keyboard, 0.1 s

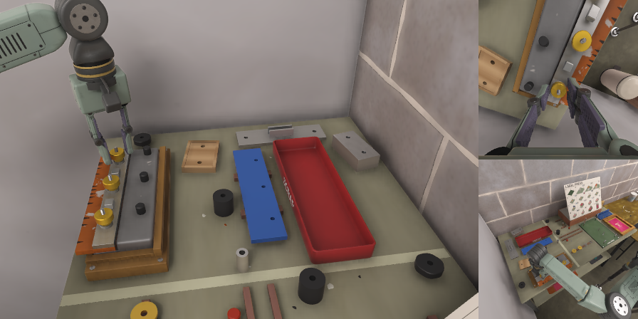R -244 404 604, 0 100 0, -86 0 -51, 32. Base. Camera 484, -2 59 81, 100 3 0

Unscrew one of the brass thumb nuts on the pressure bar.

> e13
